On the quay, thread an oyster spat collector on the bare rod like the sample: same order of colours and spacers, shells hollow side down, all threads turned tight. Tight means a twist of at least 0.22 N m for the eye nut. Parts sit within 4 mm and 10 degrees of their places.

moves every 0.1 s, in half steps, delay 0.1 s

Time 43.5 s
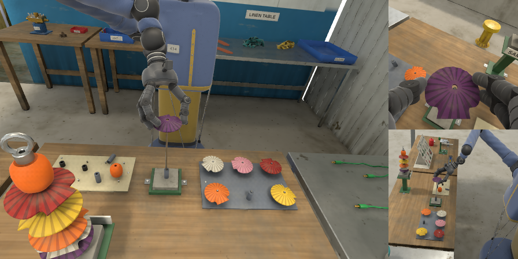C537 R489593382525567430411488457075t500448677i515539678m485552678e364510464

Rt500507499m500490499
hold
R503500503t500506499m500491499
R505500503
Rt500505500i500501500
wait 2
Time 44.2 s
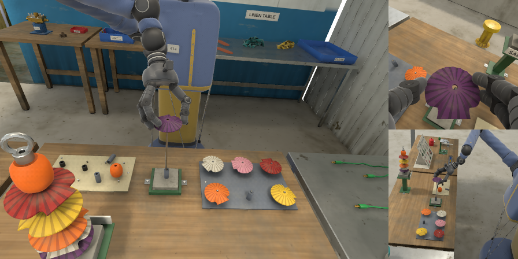C537 R490593382525567430411488457075t500448676i515539678m485552678e365510464

R500500500t500506500m500490500
R499502498t500507500i500499500
R499506498
R500508500t500508500m500489499
R501508502
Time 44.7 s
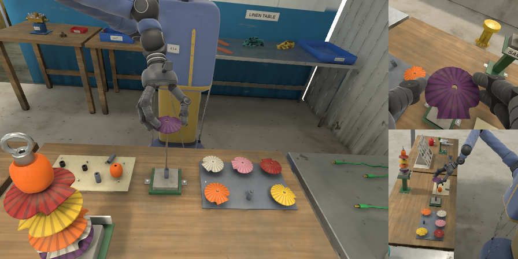C537 R489594382525567430411488457075t500448677i515539678m485552678e364511464

R503508503t500507499m500490499
R503508503t500506499
R504510501m500491499
R501510502i500501500
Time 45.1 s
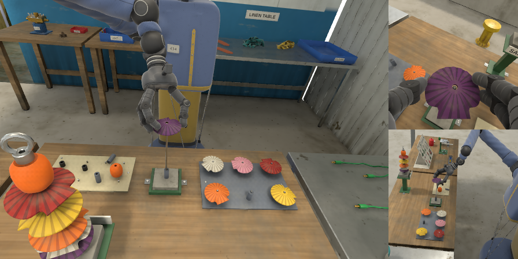C537 R489596382525567430411488457075t500448677i515539678m485552678e364512463

R501508502t500505500
R501504502
hold
Rt500506500m500490500
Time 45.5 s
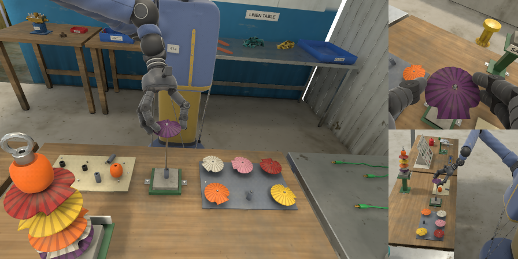C537 R489597382525567430411488457075t500448677i515539678m485552678e364513463

Rt500507500i500499500
Rm500489500
R503502503m500489499
R503506503
R501508502m500490499
R501508502
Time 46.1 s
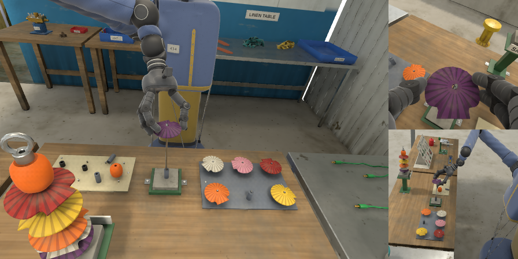C537 R489598382525567430411488457075t500448677i515539678m485551678e364513462

R501518502e499506498
R501532502e498514493
R502552501e500528485
R502574501e499542479
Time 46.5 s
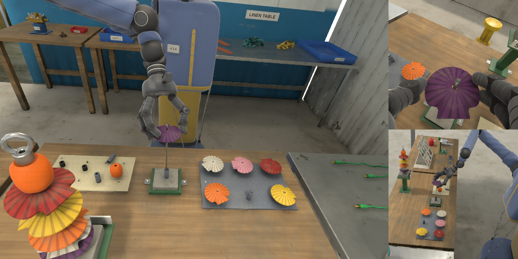C537 R489603382525567430411488457075t500448677i515539678m485552678e365515461

R501588502e498554475
R501592502e498558475
R501594502e500558475
R501596502e500560477
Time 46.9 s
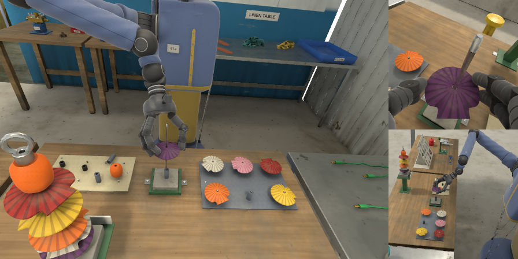C537 R489623382525567430411488457075t500448677i515539678m485552678e365525456

R501588504e497560481
R501576504e496556484
R501560502501500498500e497544489
R501540502e498530493
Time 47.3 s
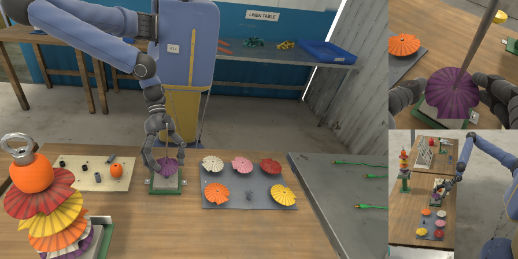C537 R489640382525567430411488457075t500448677i515539678m485552678e366537451

R503522503e497518497
Re498506499
hold
hold
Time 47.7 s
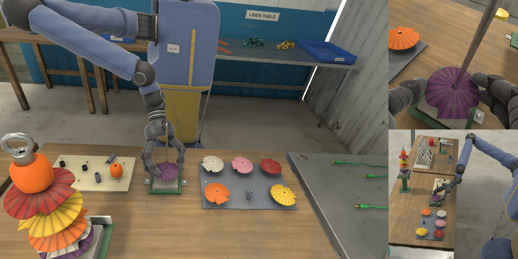C537 R489645382525567430410489457075t500448677i515539678m485552678e366541450

Rt500503500m500495500
Rt500501500m500499500
Rt500498500i500502500m500502500
Rt500497500i500503500m500503500
Rt500496500i500505500m500504500
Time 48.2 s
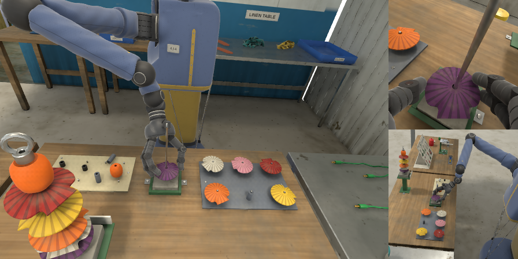C537 R489645382525567430410489457077t500446677i515539678m485553678e366540450

Rt500492500i500513500m500507500
Ri500518501m500507500
Rt500496500m500503500
Ri500509500
